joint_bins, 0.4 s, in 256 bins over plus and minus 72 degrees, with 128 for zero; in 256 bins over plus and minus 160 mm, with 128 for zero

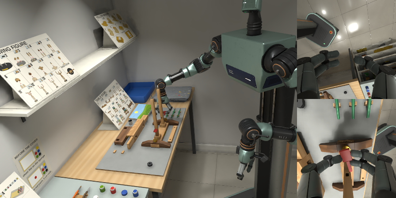R joints -8 53 79 59 -75 -155, 374 -554 100, 2 7 -100, -82 58 2, 15, tips 0 -17 129, 12 16 131, -12 14 129. L joints -21 24 133 25 -104 -129, 306 279 178, 6 -4 -100, 83 55 3, 32, tips 0 25 130, 12 -24 131, -12 -24 131. Torso joints 874. Base. Camera 843 981 992, -21 -88 -42, -94 30 -15

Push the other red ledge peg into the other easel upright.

128 127 129 126 128 137 2 128 128 128 128 128 128 128 128 128 128 128 128 128 128 128 64 128 128 128 128 128 128 128 128 128 128 128 128 128
